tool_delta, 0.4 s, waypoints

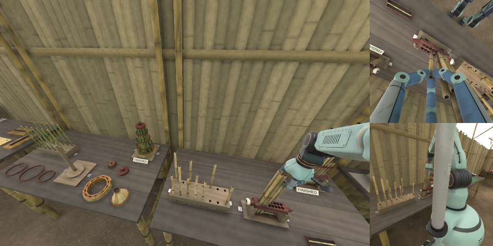R 468 548 314, 0 100 0, -98 0 19, 6, tips 0 -12 146, 9 5 146, -9 5 146. Base. Head 11 34. Camera 854, 0 56 83, 100 0 0

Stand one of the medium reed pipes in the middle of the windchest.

R500500516500500500501t500517490i478487484m521488484
